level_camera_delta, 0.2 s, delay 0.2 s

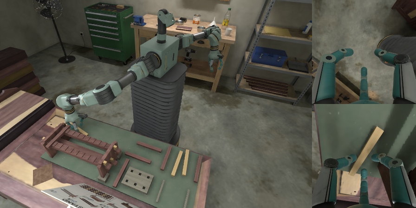R -513 909 761, 0 100 0, -57 0 -82, 42, tips 0 -29 147, 26 14 147, -25 14 147. L 486 696 1214, 19 97 -18, -63 -2 -77, 59, tips 0 37 146, 33 -19 147, -33 -19 147. Base. Camera 969, 2 67 74, 100 -3 0

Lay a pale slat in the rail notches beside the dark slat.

R500527498500499500501i500500500m501500500 L500500500500500500501t500500500i500500500m500500500 B500500500
